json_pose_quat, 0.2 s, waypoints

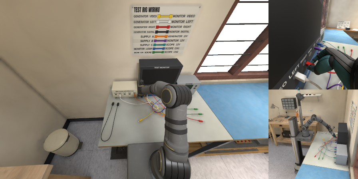R 602 -30 134, 69 -1 -73, -1 -100 0, 0, tips 14 33 104, 13 51 105, 6 38 53. Base. Head -3 45. Camera 20 154 718, 71 -4 -71, -5 -100 0
{"arm": {"position": [0.602, -0.030, 0.134], "rotation": [0.003, 0.929, -0.002, 0.370], "gripper": 0.000, "thumb": [0.014, 0.033, 0.104], "index": [0.013, 0.051, 0.105], "middle": [0.006, 0.038, 0.053]}, "base": [0.000, 0.000, 0.000], "head": [-0.053, 0.784]}

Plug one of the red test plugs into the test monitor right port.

{"arm": {"position": [0.608, -0.029, 0.134], "rotation": [0.002, 0.929, -0.001, 0.370], "thumb": [0.019, 0.065, 0.084], "index": [0.021, 0.017, 0.084], "middle": [0.006, 0.038, 0.052]}, "head": [-0.055, 0.784]}
